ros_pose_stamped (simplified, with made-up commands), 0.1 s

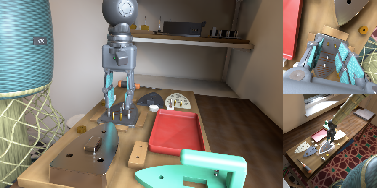R 583 -125 93, 1 0 -100, -98 -20 -1, 40. Camera 798 -593 280, -29 90 -31, 94 32 5
pose: {position: {x: 0.5830, y: -0.1252, z: 0.0932}, orientation: {x: -0.774, y: 0.634, z: -0.003, w: 0.003}}
gripper: {position: 0.0397}

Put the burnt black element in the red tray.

pose: {position: {x: 0.5817, y: -0.1392, z: 0.0892}, orientation: {x: -0.774, y: 0.634, z: -0.004, w: 0.000}}
